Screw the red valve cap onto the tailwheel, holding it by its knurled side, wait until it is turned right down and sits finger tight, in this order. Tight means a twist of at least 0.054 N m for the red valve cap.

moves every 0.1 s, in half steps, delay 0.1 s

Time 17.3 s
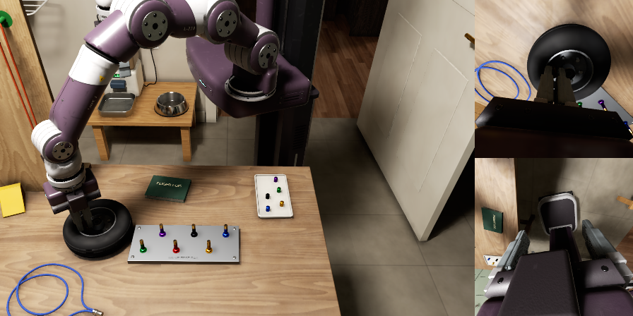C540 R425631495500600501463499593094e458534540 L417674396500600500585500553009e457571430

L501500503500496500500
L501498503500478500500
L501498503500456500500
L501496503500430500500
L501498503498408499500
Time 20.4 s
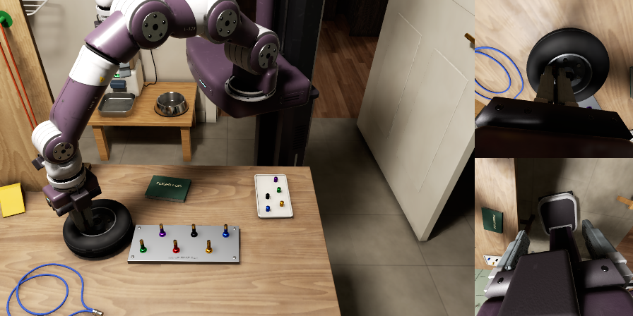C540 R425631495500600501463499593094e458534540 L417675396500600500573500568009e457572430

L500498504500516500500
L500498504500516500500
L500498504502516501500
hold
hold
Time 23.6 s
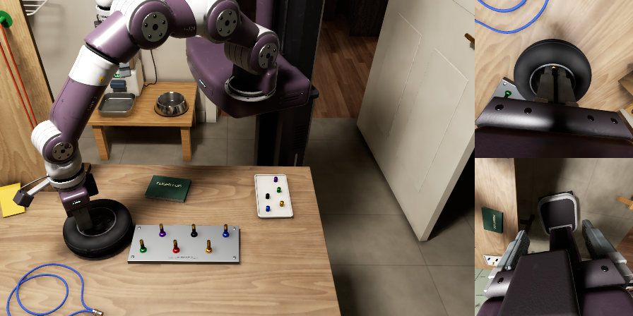C540 R425631495500600501463499593094e458534540 L417675397500600500452500588009e457572430

L502498501499558502500
L501498503499584502500
L501498503500598500500
L501498503500604500500
L501498503500604500500
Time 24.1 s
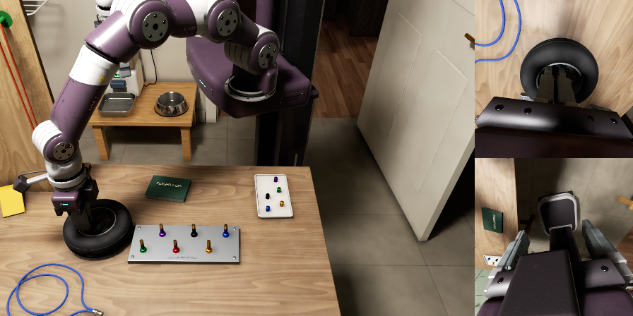C540 R425631495500600501463499593094e458534540 L417675396500600500507500600009e457572430

L501498503500604500500
L501498503502594501500
L501498503502574501500
L501498503500546500500
L501498503500522500500
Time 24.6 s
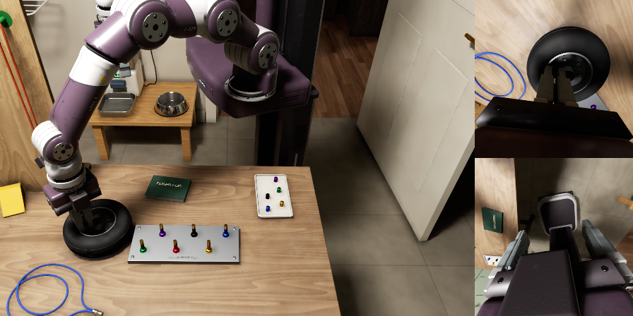C540 R425631495500600501463499593094e458534540 L417675396500600500579500561009e458572430

hold
hold
hold
L501498503500498500507
hold
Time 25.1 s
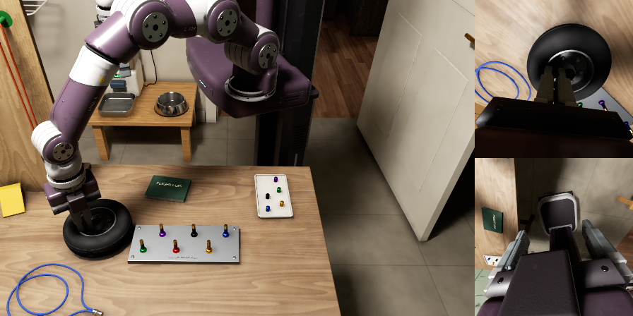C540 R425631495500600501463499593094e458534540 L417675396500600500585500553009e458572430

hold
hold
L501496503500490500500
L501496503500470500500
L501496503498442499500
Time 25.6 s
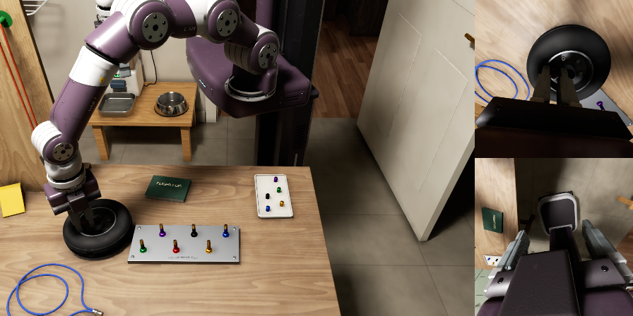C540 R425631495500600501463499593094e458534540 L417675396500600500581500558016e458572430

L501496503498416499500
L501496503498402499500
L501498503500398500500
L501498503500394500500
L501498503498394499500
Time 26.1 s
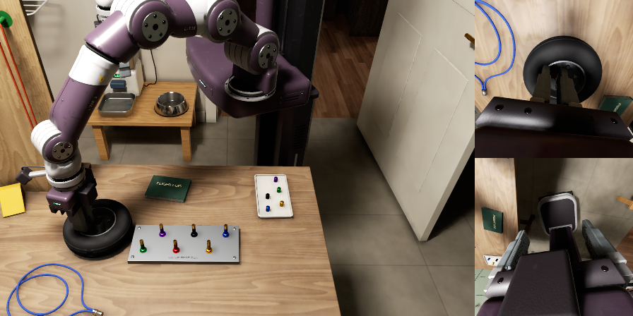C540 R425631495500600501463499593094e458534540 L417675396500600500516500599016e457572430

L501496503498406499500
L501498503498428499500
L502498501500454500500
L502498501500480500500
hold
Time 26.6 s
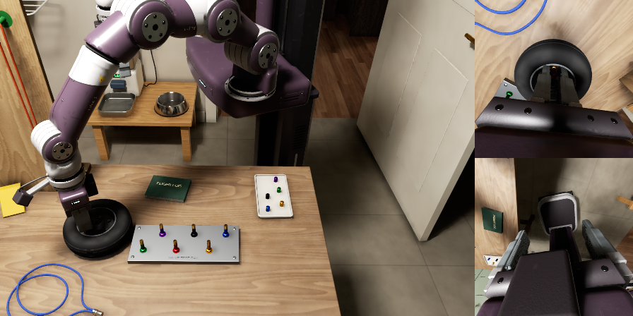C540 R425631495500600501463499593094e458534540 L417675396500600500452500588016e457572430

hold
L501498503500500500491
hold
L501498503
hold
L501498503499504502497
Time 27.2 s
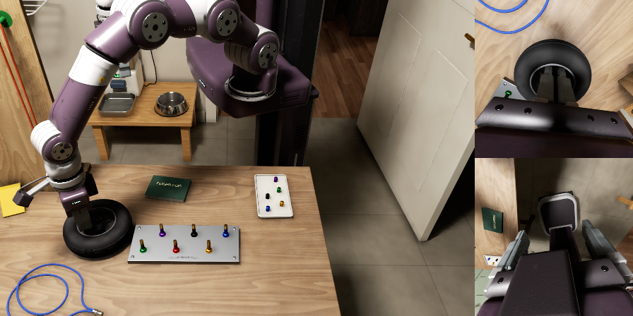C540 R425631495500600501463499593094e458534540 L417675396500600500452500587009e457572430

L501498503499522502500
L501498503500544500500
L501498503500570500500
L501498503500592500500
L501498503500602500500
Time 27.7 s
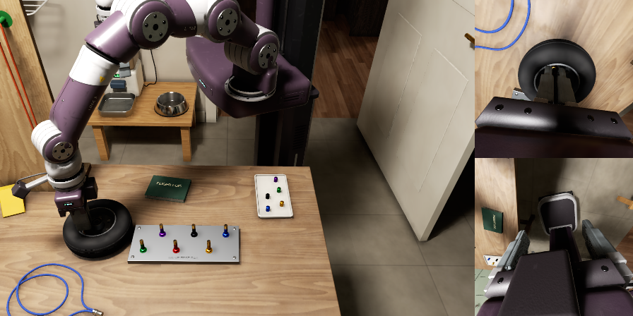C540 R425631495500600501463499593094e458534540 L417675396500600500488500599009e458572430

L501498503502604501500
L501498503502606501500
L501498503502600501504
L500498504500584500500
L500498504500560500500
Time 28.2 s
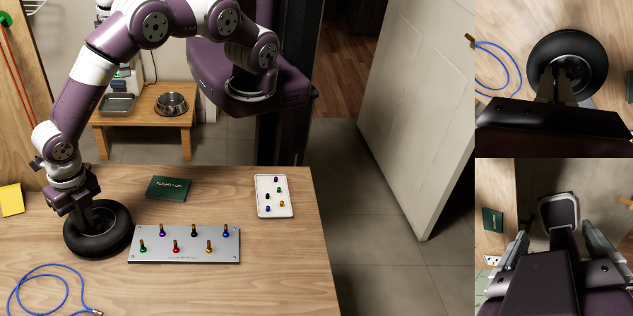C540 R425631495500600501463499593094e458534540 L417675396500600500571500570009e458572430

L500498504500534500500
hold
hold
hold
L503498503502500501510
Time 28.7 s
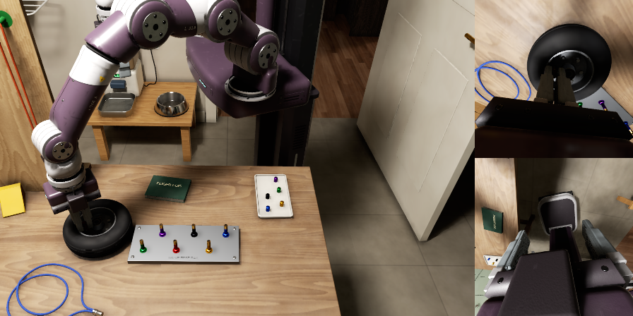C540 R425631495500600501463499593094e458534540 L417675396500600499585500553009e458572431

L503498503502500501506
L501496503500498500500
hold
L499496502500488500500
L501498503500468500500
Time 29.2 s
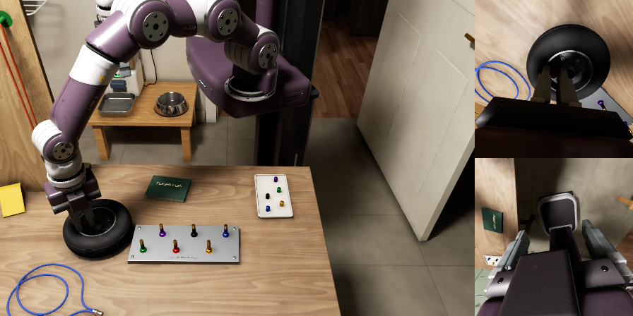C540 R425631495500600501463499593094e458534540 L417675396500600500584500554015e458572431

L501498503500442500500
L501498503500418500500
L502496501498402499500
L502498501498396499500
L501498503498396499500
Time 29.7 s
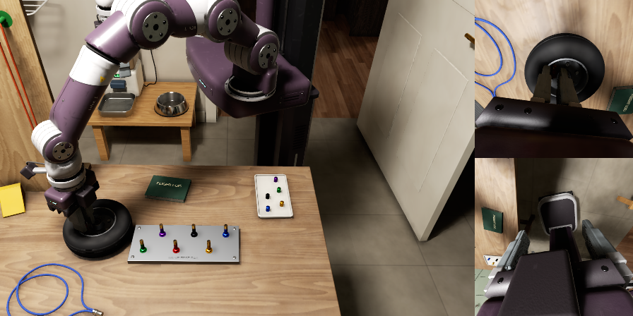C540 R425631495500600501463499593094e458534540 L417675396500600500534500594015e458572430

L501498503500396500500
L501496503500406500500
L501496503498428499500
L501498503498454499500
L501498503500478500500
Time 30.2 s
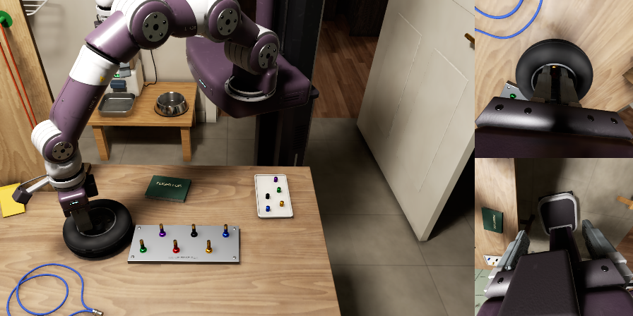C540 R425631495500600501463499593094e458534540 L417675396500600500457500590015e458572430

hold
hold
hold
L501498503500502500492
hold
hold
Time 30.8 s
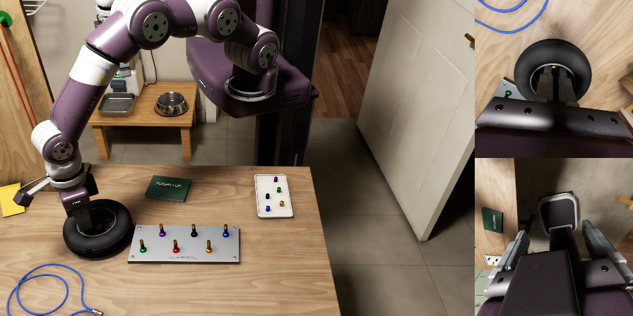C540 R425631495500600501463499593094e458534540 L417675396500600500452500588009e458572430

hold
L501498503500510500497
L501498503500530500504
L501498503499558502500
L501500503499584502500
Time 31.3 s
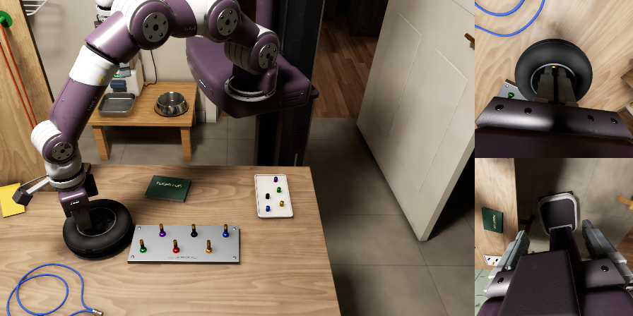C540 R425631495500600501463499593094e458534540 L417675396500600500461500592009e458572430

L501500503500598500500
L501498503500602500500
L501500503502604501500
L500500504502604501500
L500498504500594500500
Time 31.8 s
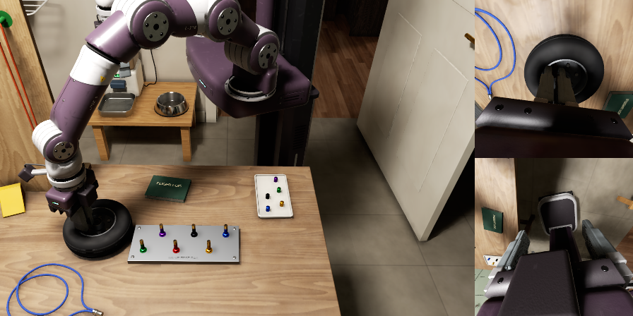C540 R425631495500600501463499593094e458534540 L417675396500600500543500590009e458572430

L500498504500574500500
L500498504502546501500
L500498504502522501500
hold
hold
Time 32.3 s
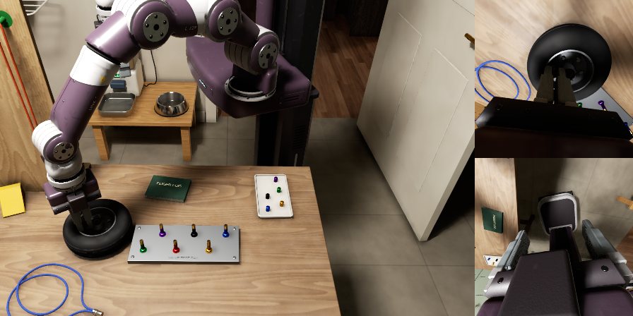C540 R425631495500600501463499593094e458534540 L417675396499600500585501553009e458572430

L502498505500498500510
L502498505500498500506
L501498503
hold
L502498501500496500500
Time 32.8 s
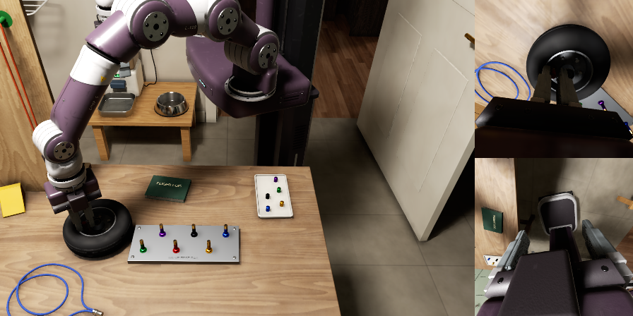C540 R425631495500600501463499593094e458534540 L417675397499600500585501553015e458572431

L501496503500478500500
L501496503500456500500
L501496503500428500500
L501498503498408499500
L501498503498398499500
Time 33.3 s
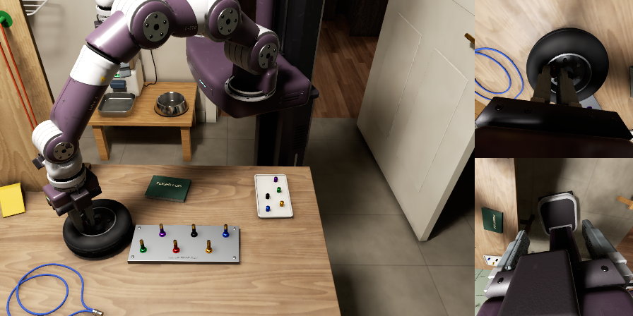C540 R425631495500600501463499593094e458534540 L417675396499600500565500576015e458572430

L501498503500394500500
L502496501500394500500
L502496501500398500500
L501498503498416499500
L501498503498438499500
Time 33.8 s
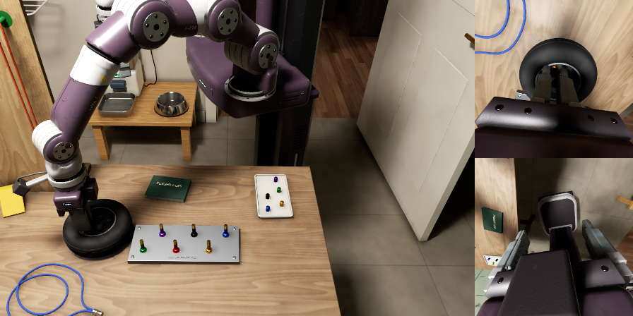C540 R425631495500600501463499593094e458534540 L417675396500600500478500598015e458572430

L501498503500466500500
hold
hold
L499498502500502500492
hold
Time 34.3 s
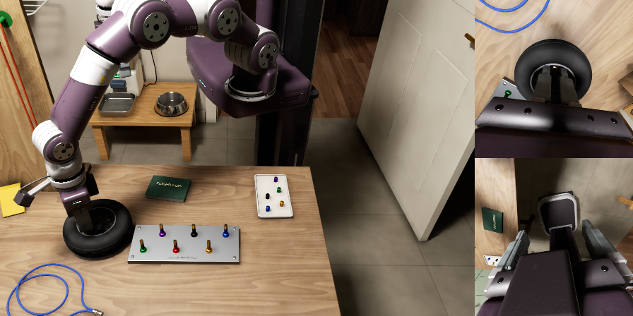C540 R425631495500600501463499593094e458534540 L418675396500600500451500587015e458572430

hold
L501496503
L501496503500504500497
L501498503500520500500
L501498503500544500500
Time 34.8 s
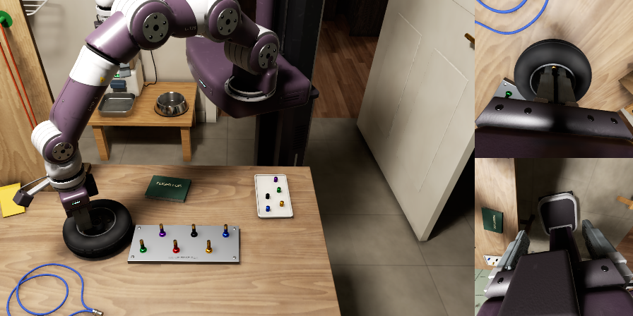C540 R425631495500600501463499593094e458534540 L417675396500600500454500589009e458572430

L501498503500572500500
L501498503500592500500
L501498503499602502500
L500498504501604503500
L500498504502606501500
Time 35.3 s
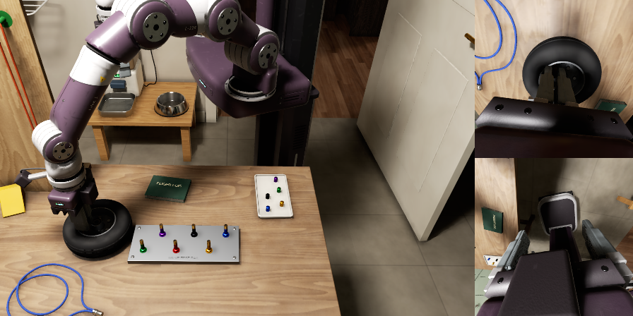C540 R425631495500600501463499593094e458534540 L417675396500600499525501597009e458572431

L501498503500602500500
L501498503500584500500
L503496503500560500500
L502496505502532501500
hold
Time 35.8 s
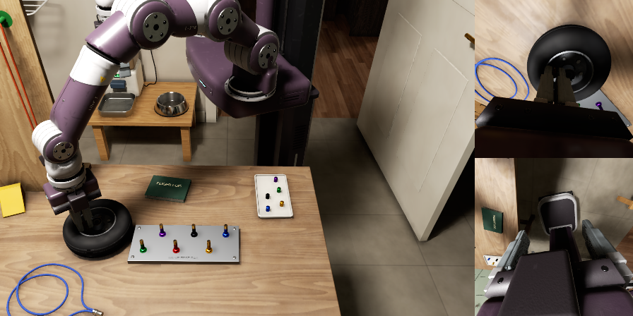C540 R425631495500600501463499593094e458534540 L417675396500600499584501555009e458572431

L501496503500502500500
hold
hold
hold
hold
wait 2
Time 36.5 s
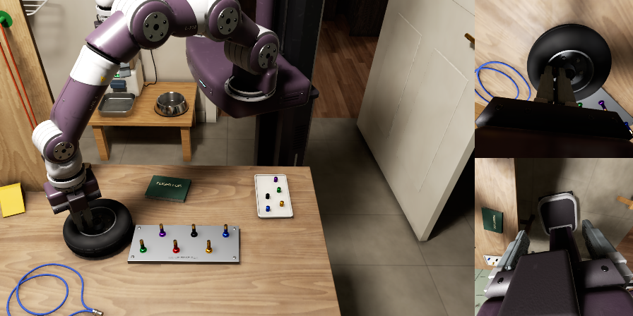C540 R425631495500600501463499593094e458534540 L417675396499600500585501553009e458572431

hold
L502496501500500500506
hold
hold
hold
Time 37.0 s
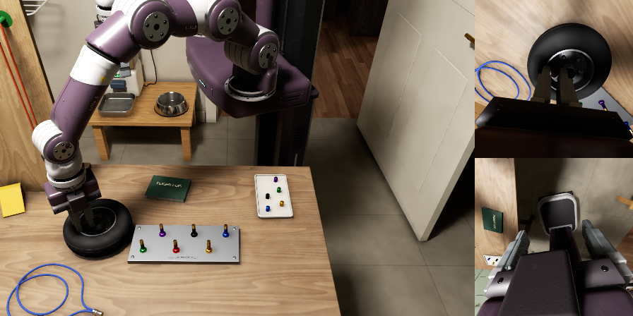C540 R425631495500600501463499593094e458534540 L417675396499600500585501553015e458572431

L501498503500488500500
L501496503500468500500
L501496503500442500500
L501498503500416500500
L501498503498402499500
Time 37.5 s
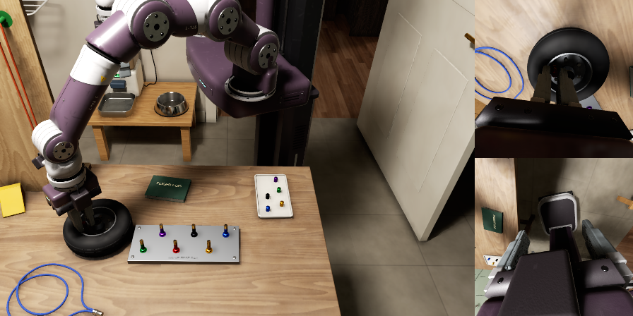C540 R425631495500600501463499593094e458534540 L417674396499600500565500576015e458572430

L501498503499396497500
L501496503500396500500
L501498503500394500500
L503498503498408499500
L501498503498428499500
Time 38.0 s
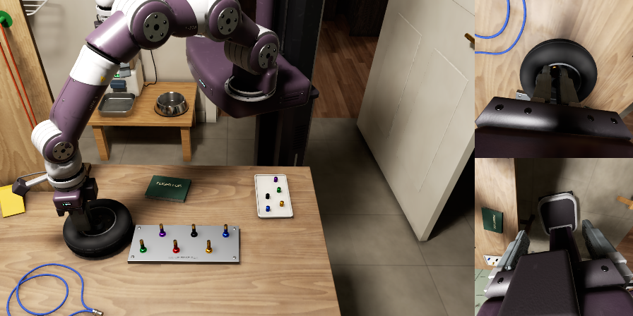C540 R425631495500600501463499593094e458534540 L417675396500600500478500598015e458572430

L501496503500454500500
L501498503500478500500
hold
L501498503
hold
L501496503500500500492
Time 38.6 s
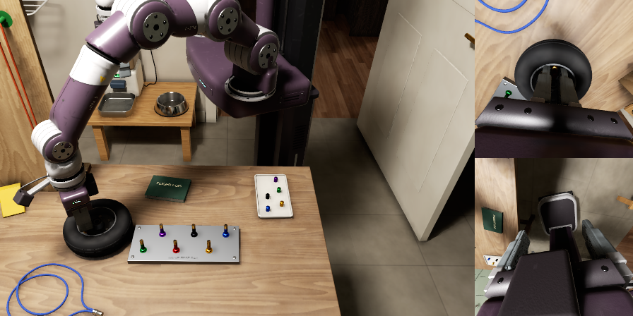C540 R425631495500600501463499593094e458534540 L417675396500600500452500588015e458572431

hold
hold
L502498501
L502498501500512500500
L502498501500532500497
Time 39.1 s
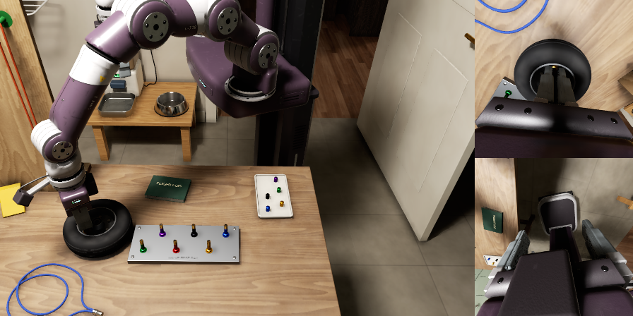C540 R425631495500600501463499593094e458534540 L417674397500600500452500588009e458572431

L502500501500558500500
L502500501499582502500
L502500501499598502500
L501500503500606500500
L501500503500604500500
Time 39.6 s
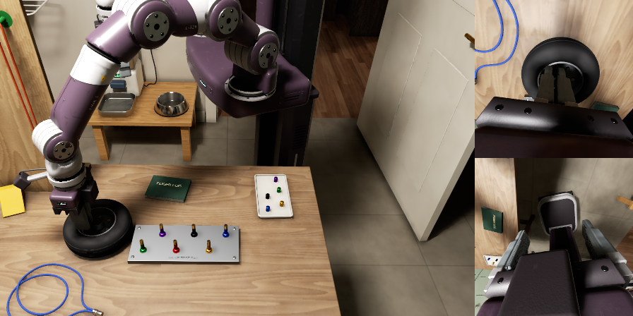C540 R425631495500600501463499593094e458534540 L417674396500600500516500599008e458572431

L501500503500604500500
L501500503500594500500
L501498503500574500500
L501498503502548501500
hold
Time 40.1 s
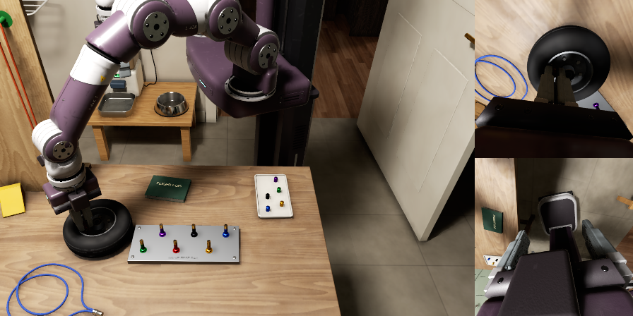C540 R425631495500600501463499593094e458534540 L417674396500600499582501558008e458572431

L503498503500506500500
hold
hold
L501498503500498500507
hold
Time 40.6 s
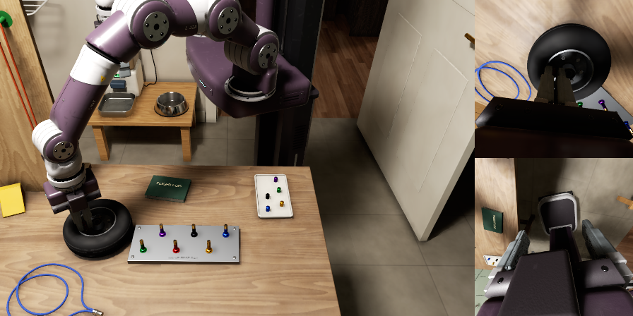C540 R425631495500600501463499593094e458534540 L417674396500600500585501553011e458572431

L501498503
hold
L501498503500490500500
L501498503500470500500
L501498503500442500500
L501498503500416500500
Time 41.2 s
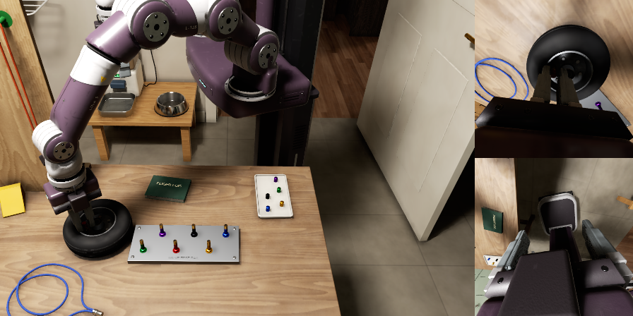C540 R425631495500600501463499593094e458534540 L417675396500600500579500561015e458572431

L501498503500400500500
L502498501498396499500
Re498502499 L502498501498396499500e494496498
L501498503500396500500
L501498503500406500500
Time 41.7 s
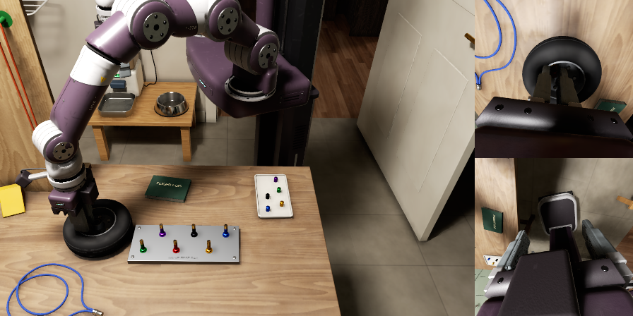C540 R425631495500600501463499593094e458534540 L418675396500600500506500600015e458572430

L499498502498426499500
L499496502498454499500
L501496503500480500500
hold
hold
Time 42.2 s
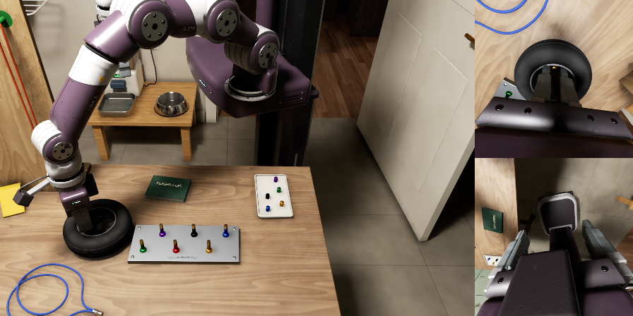C540 R425631495500600501463499593094e458534540 L417675396500600500452500588015e457571430

hold
L501498503500500500492
hold
hold
L501498503500500500497
L501498503500512500500
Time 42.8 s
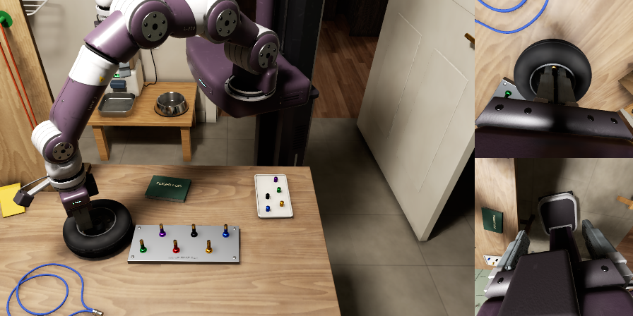C540 R425631495500600501463499593094e458534540 L417675396500600500452500588009e457571430

L501498503500532500500
L501498503500558500500
L501500503499582502500
L501500503499598502500
L501498503500604500500
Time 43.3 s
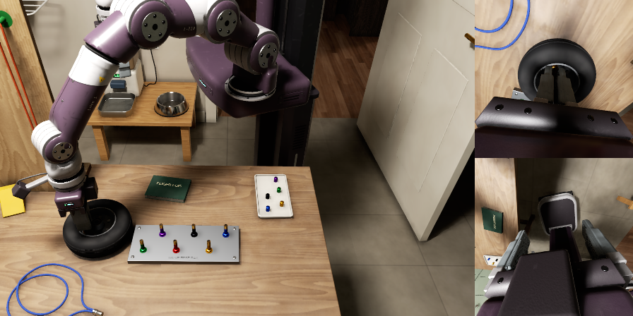C540 R425631495500600501463499593094e458534540 L418675396500600500488500599009e457571430

L501498503500606500500
L501500503502606501500
L500498504502592501500
L500498504500574500500
L500498504500548500500
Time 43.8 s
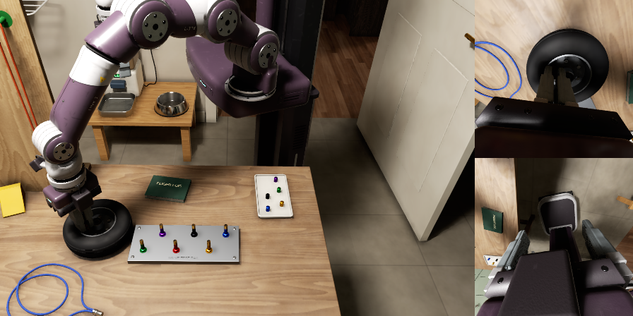C540 R425631495500600501463499593094e458534540 L417675396500600500571500570009e458571430

hold
hold
hold
L503498503500500500507
hold
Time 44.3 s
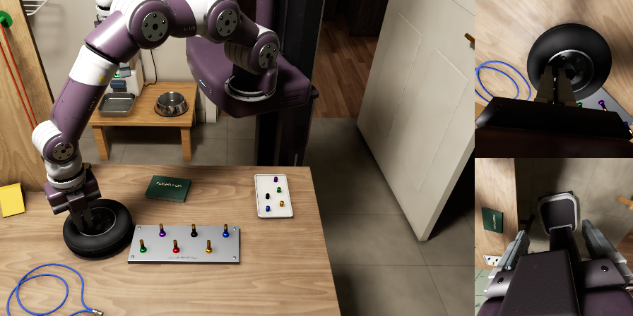C540 R425631495500600501463499593094e458534540 L417675396500600500584500554009e457571430

hold
hold
L499496502500488500500
L499496502500468500500
L501496503500442500500
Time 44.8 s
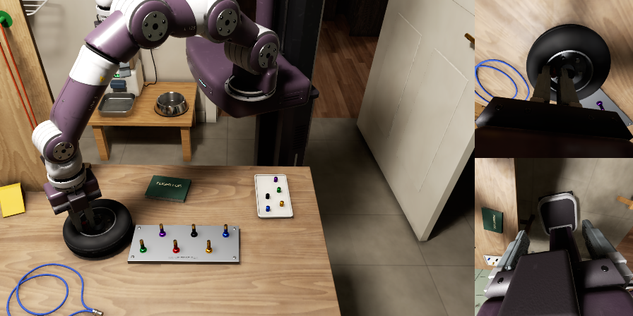C540 R425631495500600501463499593094e458534540 L417675396500600500581500558016e457571430

L501498503500418500500
L501498503500400500500
L501498503498396499500
L502496501498396499500
L501496503498396499500
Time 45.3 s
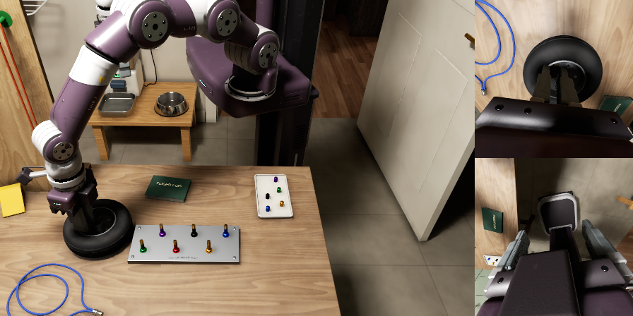C540 R425631495500600501463499593094e458534540 L417675396500600500516500599016e457571430

L501498503500406500500
L501498503500428500500
L502498501500452500500
hold
hold
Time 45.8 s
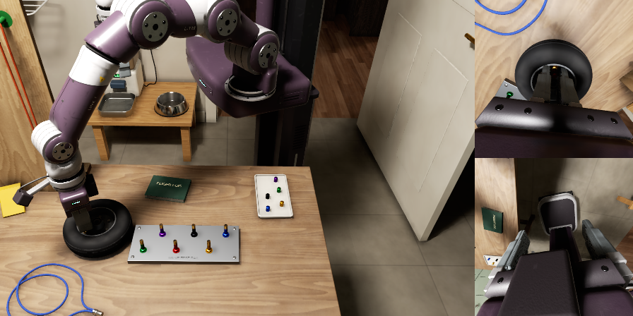C540 R425631495500600501463499593094e458534540 L417675396500600500452500588016e458572430

hold
hold
hold
L500498504
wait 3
L501498503500498500491
hold
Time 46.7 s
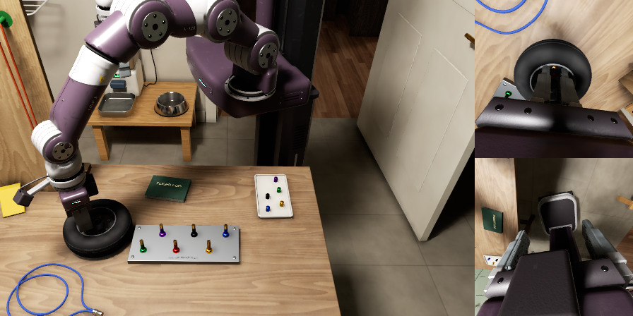C540 R425631495500600501463499593094e458534540 L417675397500600500453500588016e457572430

hold
hold
L502498501500512500500
L502500501500532500497
L502500501500558500504
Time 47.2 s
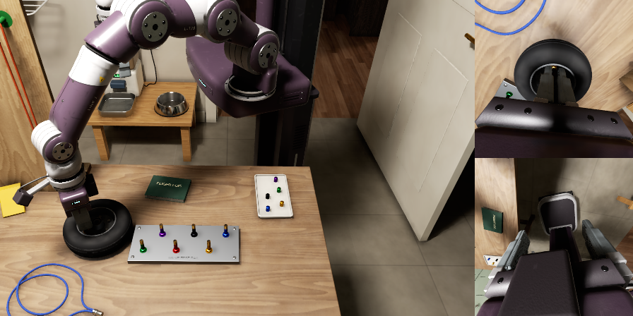C540 R425631495500600501463499593094e458534540 L417675397500600500457500590009e457572430

L501500503499582502500
L501500503499598502500
L501500503500602500500
L501500503500604500500
L501500503500604500500
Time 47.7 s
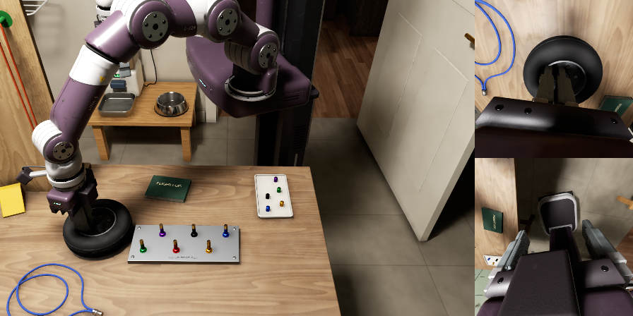C540 R425631495500600501463499593094e458534540 L417675396500600500534500594009e457572430

L501500503502592501500
L501498503502572501500
L503498503500546500500
L503498503500522500500
hold
